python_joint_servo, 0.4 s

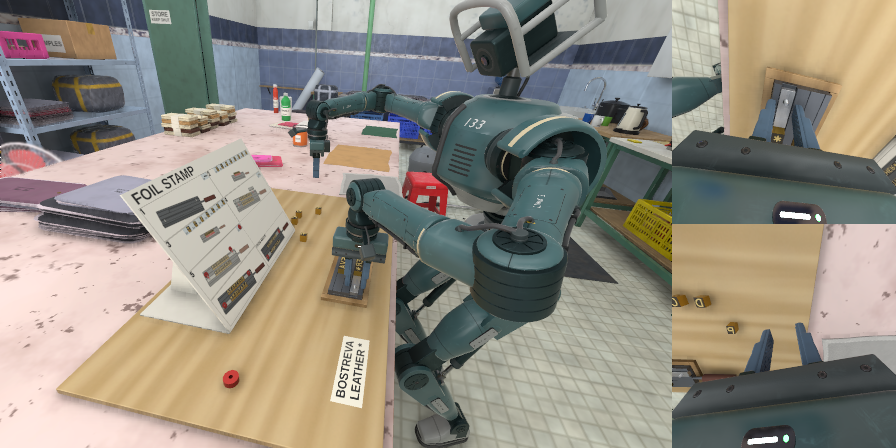R joints 102 62 -105 103 -86 85 40, 452 -321 119, 0 0 -100, 0 -100 0, 32. L joints 78 53 -91 123 -102 85 146, 369 189 46, 1 0 -100, 97 -26 0, 25. Torso joints 300. Base. Camera 478 714 480, -9 -87 -48, -100 7 6
right.servo_j([1.780, 1.089, -1.833, 1.794, -1.496, 1.476, 0.692])
right.gripper.move(0.032)
left.servo_j([1.366, 0.917, -1.591, 2.140, -1.782, 1.487, 2.541])
left.gripper.move(0.025)
torso.move(0.300)
base.move(0.000, 0.000, 0.000)

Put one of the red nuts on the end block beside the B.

left.servo_j([1.390, 0.915, -1.569, 2.151, -1.748, 1.513, 2.549])
